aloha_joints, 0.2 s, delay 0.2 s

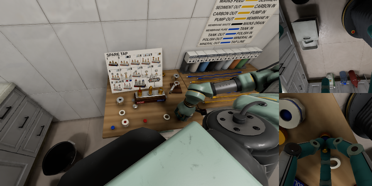R joints 63 94 -106 134 -141 70 117, 215 -427 41, 0 0 -100, -5 100 0, 3, tips 0 -10 146, 7 4 146, -8 5 146. L joints 115 76 -91 123 -122 134 -91, 344 384 338, 0 0 -100, 0 -100 0, 142, tips 0 82 147, 71 -41 147, -71 -41 147. Torso joints 399. Base. Head -32 50. Camera 89 -41 650, 54 -34 -77, -53 -85 0
[2.001, 1.333, -1.592, 2.141, -2.132, 2.341, -1.589, 1.00, 0.000, 0.082, 0.147, 0.071, -0.041, 0.147, -0.071, -0.041, 0.147, 1.095, 1.634, -1.844, 2.336, -2.460, 1.218, 2.040, 0.02, 0.000, -0.010, 0.146, 0.007, 0.004, 0.146, -0.008, 0.005, 0.146, 0.399, 0.000, 0.000, 0.000, -0.554, 0.874]

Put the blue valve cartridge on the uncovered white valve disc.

[2.002, 1.334, -1.592, 2.142, -2.132, 2.340, -1.589, 1.00, 0.000, 0.082, 0.147, 0.071, -0.041, 0.147, -0.071, -0.041, 0.147, 1.118, 1.657, -1.805, 2.359, -2.426, 1.270, 1.994, 0.00, 0.000, -0.002, 0.142, -0.004, -0.002, 0.139, 0.002, -0.001, 0.140, 0.399, 0.000, 0.000, 0.000, -0.554, 0.874]
